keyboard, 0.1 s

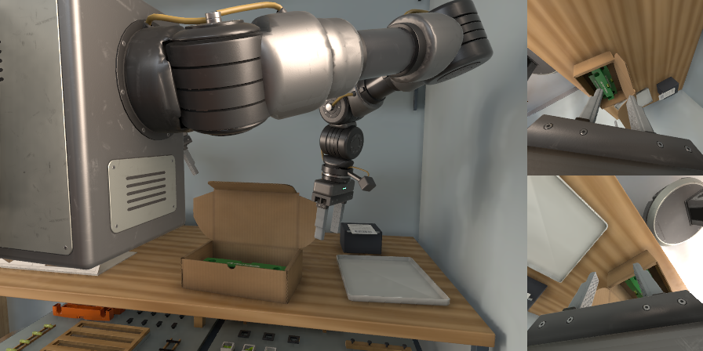R 149 209 771, -11 99 9, -64 0 -77, 63. L -212 96 927, 47 88 -1, 68 -36 64, 43. Base. Camera 365, 0 10 99, 100 0 0

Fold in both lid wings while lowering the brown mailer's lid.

R> d15 r7 w14 k1 e7 j2 z9 L> a10 f8 w13 k5 q10 j2 z14
